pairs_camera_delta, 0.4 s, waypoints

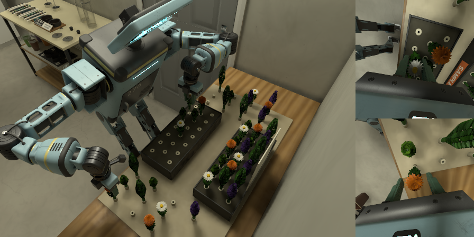R -269 275 945, 0 66 75, 80 45 -40, 60. L 61 -93 1201, 1 66 75, 79 45 -41, 33. Base. Camera 1014, -1 -67 -75

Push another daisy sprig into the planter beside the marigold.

R: position x=-1 y=+13 z=+12 rotation rx=-0.2 ry=+0.1 rz=+0.0 | L: position x=+0 y=+0 z=+0 grip=-3 | base forward=+0 left=+0 turn_left=+0.0
